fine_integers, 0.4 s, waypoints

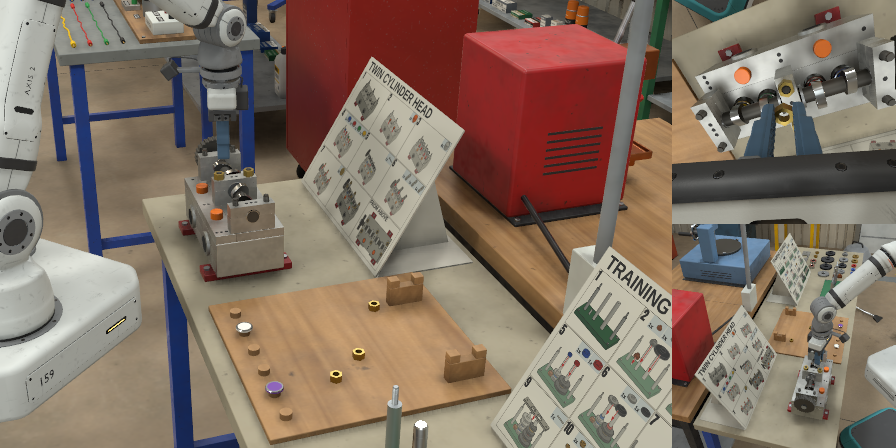R 152 457 191, 0 0 -100, -55 83 0, 16. Base. Camera 1042 -884 871, -40 80 -46, 89 46 2
15170,45667,19119,-9076,30065,-7,1613,0,0,0

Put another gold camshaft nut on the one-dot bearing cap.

7409,51824,18209,-17828,25852,85,38,31,8,-1
